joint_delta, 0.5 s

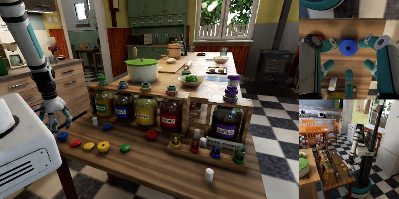R joints -61 39 118 0 23 5, 279 392 82, 0 0 -100, 55 83 0, 68, tips 0 -42 146, 40 -13 147, 25 34 146, -25 34 146, -40 -13 146. Torso joints 693. Base. Camera 117 -390 491, 65 65 -40, 69 -72 -3

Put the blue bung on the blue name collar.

R502550482501468498491t500504500i495501500m497496500r503496500l504501500 B500500500
